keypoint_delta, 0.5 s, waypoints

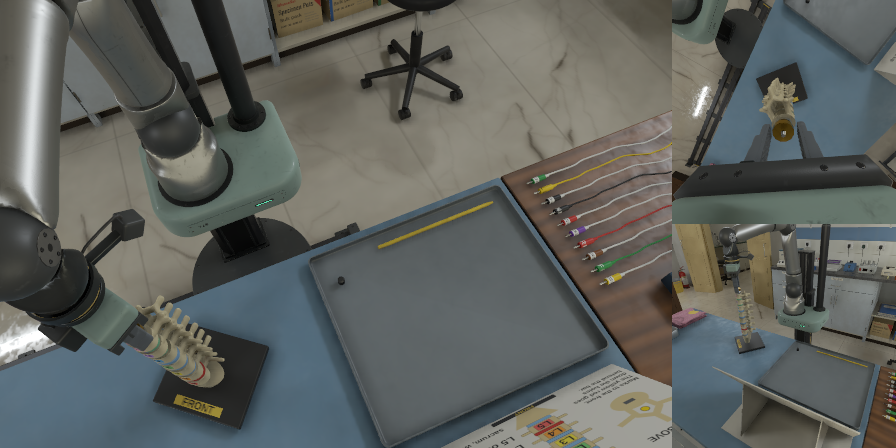R -296 563 171, 0 100 0, 85 0 -53, 37. Base. Camera 904, -6 87 48, 100 7 0

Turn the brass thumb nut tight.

R500501500545499490454499510 B500500500
